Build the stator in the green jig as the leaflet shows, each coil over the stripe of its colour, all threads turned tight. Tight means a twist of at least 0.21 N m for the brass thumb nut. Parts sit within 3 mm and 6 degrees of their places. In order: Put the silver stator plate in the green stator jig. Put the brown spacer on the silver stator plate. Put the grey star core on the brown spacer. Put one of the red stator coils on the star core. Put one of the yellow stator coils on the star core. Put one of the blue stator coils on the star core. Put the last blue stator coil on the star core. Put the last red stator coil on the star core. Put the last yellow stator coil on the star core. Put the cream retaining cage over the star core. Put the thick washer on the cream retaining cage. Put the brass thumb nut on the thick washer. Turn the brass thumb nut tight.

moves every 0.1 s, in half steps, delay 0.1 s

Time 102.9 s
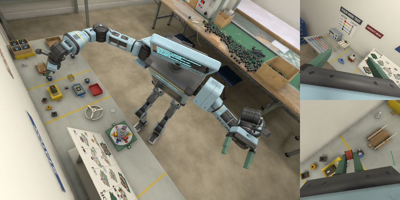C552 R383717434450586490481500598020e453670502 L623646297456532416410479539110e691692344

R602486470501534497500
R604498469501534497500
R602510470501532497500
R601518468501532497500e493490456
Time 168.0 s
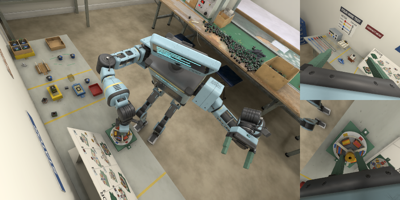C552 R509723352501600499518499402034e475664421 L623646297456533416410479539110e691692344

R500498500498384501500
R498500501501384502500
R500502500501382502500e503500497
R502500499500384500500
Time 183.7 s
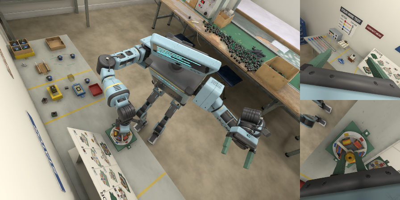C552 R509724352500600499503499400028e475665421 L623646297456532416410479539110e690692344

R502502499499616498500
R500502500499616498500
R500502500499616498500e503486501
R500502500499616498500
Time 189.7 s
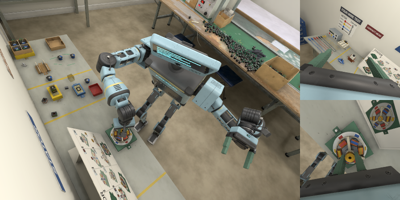C552 R509724352501600499401500485028e475662421 L623646297456532416410479539110e690692344

R500500500500614500500
R500500500499614498500
R500500500499616498500
R500500500501618497500
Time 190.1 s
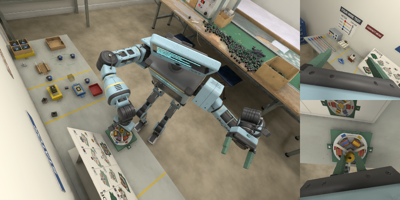C552 R510724352500600498424501565028e476658421 L623646297456532416410479539110e690692344

R500500500501600497500
R497500499500554500500
hold
R500500500500502500500
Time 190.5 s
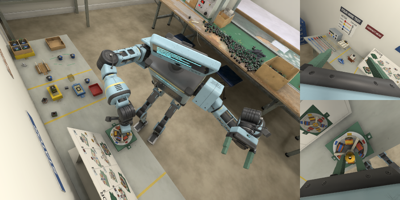C552 R509724352500600499472501596028e477656421 L623646297456532416410479539110e690692344

hold
R500500500500514500500
R500500500500544500500
R500500500499558498500e506486498
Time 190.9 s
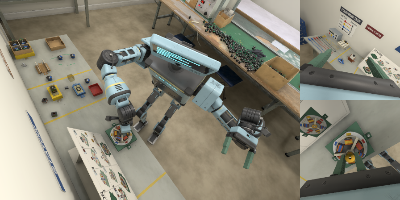C552 R509724352500600499480501598028e477656421 L623646297456532416410479539110e690692344

R500500500499536498500
hold
R500500500500502500500
hold
hold
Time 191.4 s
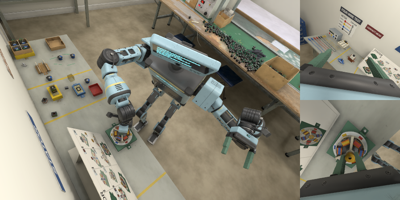C552 R509724352501600499502501600028e478654421 L623646297456532416410479539110e690692344

R500500500500500500512
hold
hold
hold
R500496500
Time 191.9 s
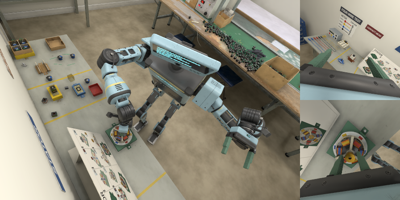C552 R509724352501600499502501600040e478654421 L623646297456532416410479539110e690692344

R500484500
R501466502
R504442505
R514428510500500500510
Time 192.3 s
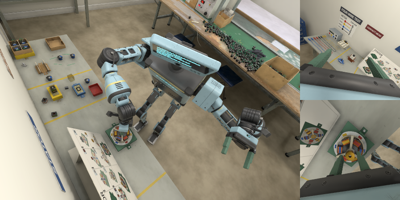C552 R510720352501600499502501600040e478653422 L623646297456532416410479539110e690692344

R532428525
R545440537500500500510
R548456538
R541470532500500500503
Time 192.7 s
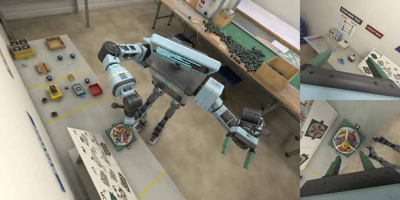C552 R516705357501600498502502600057e479644425 L623646297456532416410479539110e690692344

R530482523
R518490515
R509496507502500499500
hold
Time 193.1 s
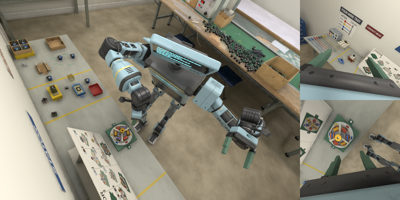C552 R523700362500600498502502600060e479640426 L623646297456532416410479539110e690692344

hold
R500500500
hold
hold
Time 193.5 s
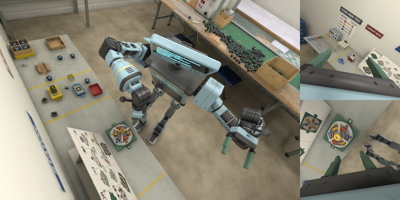C552 R523700362501600499502501600060e480640426 L623646297456532416410479539110e690692344

hold
hold
hold
hold
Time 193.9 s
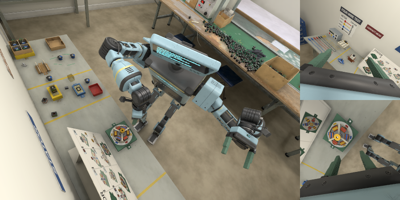C552 R523700362501600499502501600060e480640426 L623646297456532416410479539110e690692344

done
